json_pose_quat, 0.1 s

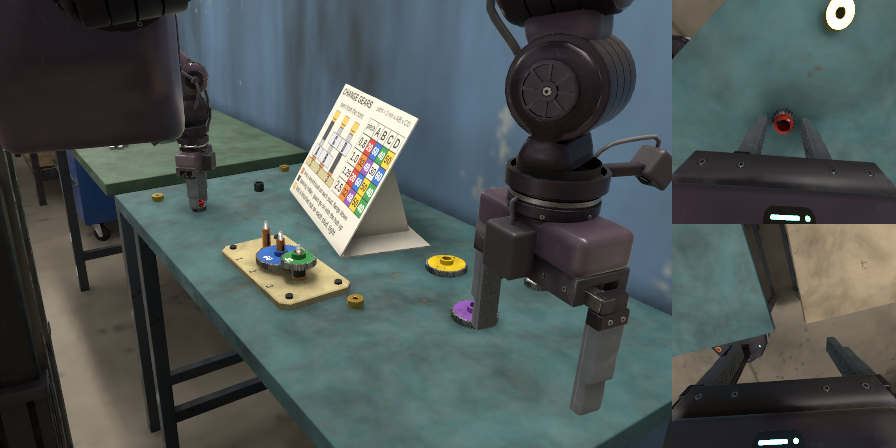R 330 -437 1091, 0 0 -100, 0 -100 0, 110. L 247 593 887, 0 0 -100, 53 85 0, 44. Base. Camera 32 -748 1362, 36 85 -38, 92 -39 0
{"right": {"position": [0.330, -0.437, 1.091], "rotation": [0.000, -1.000, 0.000, 0.001], "gripper": 0.110}, "left": {"position": [0.247, 0.593, 0.887], "rotation": [0.000, 0.278, 0.960, 0.002], "gripper": 0.044}, "base": [0.000, 0.000, 0.000]}

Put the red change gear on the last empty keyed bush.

{"left": {"position": [0.247, 0.592, 0.886], "rotation": [-0.001, 0.278, 0.961, 0.001], "gripper": 0.004}}
